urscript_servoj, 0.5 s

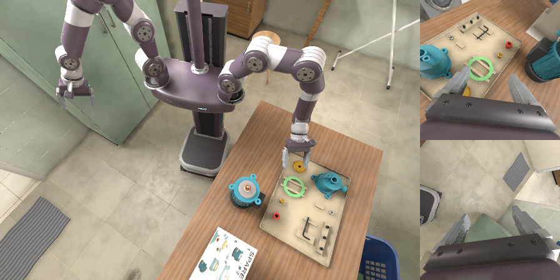R joints 43 -4 11 127 1 20 99, 323 -430 354, 32 -29 -90, 54 -73 42, 94. L joints 81 33 41 96 104 45 15, 274 552 143, 72 17 -67, 25 -97 2, 86. Torso joints 745. Base. Camera 653 266 1004, -42 -14 -89, -26 97 -3
servoj([0.7472, -0.0681, 0.1984, 2.2140, 0.0135, 0.3564, 1.7236]) # right
rq_move(0) # right
servoj([1.4094, 0.5699, 0.7162, 1.6827, 1.8114, 0.7826, 0.2542]) # left
rq_move(22) # left
set_torso([0.745])
set_base([0.000, 0.000, 0.0000])

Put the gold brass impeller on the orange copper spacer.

servoj([0.7463, -0.0683, 0.1988, 2.2145, 0.0086, 0.3546, 1.7289]) # right
servoj([1.5344, 0.7967, 0.6772, 1.4579, 1.8402, 0.7132, 0.2907]) # left
